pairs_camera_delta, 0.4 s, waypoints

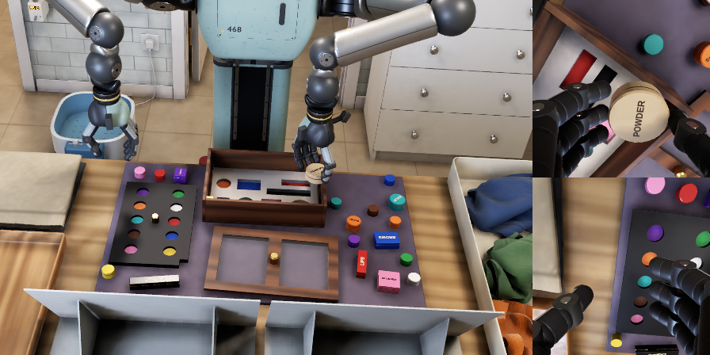R -362 -65 1795, -5 76 65, 98 -8 17, 50, tips 0 -35 145, 23 33 146, 0 33 146, -23 33 146. L 116 -29 1857, -5 76 65, 53 57 -63, 50, tips 0 50 144, 23 -18 147, 0 -18 147, -23 -18 147. Base. Camera 1314, 6 -76 -65

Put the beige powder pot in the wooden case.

R: position x=+0 y=+0 z=+0 grip=+1 thumb thumb_x=+0 thumb_y=+0 thumb_z=+0 index index_x=+0 index_y=+0 index_z=+0 middle middle_x=+0 middle_y=+0 middle_z=+0 ring ring_x=+0 ring_y=+0 ring_z=+0 | L: position x=-36 y=+45 z=+10 rotation rx=+0.7 ry=-12.1 rz=-10.2 grip=-15 thumb thumb_x=+0 thumb_y=-4 thumb_z=+0 index index_x=+0 index_y=+0 index_z=+0 middle middle_x=+0 middle_y=+7 middle_z=-2 ring ring_x=+0 ring_y=+0 ring_z=+0 | base forward=+0 left=+0 turn_left=+0.0
